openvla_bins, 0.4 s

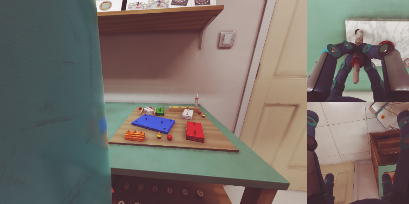R 367 -112 -374, 0 96 27, -51 -24 83, 126, tips 0 -73 123, 72 0 123, 0 72 123, -72 0 123. L -386 -17 556, 2 96 28, -79 18 -59, 8, tips 0 11 122, 10 0 123, 0 -11 122, -11 0 123. Base. Head 60 16. Camera 1036, 0 -96 -27

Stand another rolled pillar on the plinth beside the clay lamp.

128 128 128 128 128 128 255 128 128 128 128 128 128 128 128 128 128 128 128 129 132 130 139 130 119 0 128 128 128 128 128 128 128 128 128 128 128 128 128 128 128 128 128
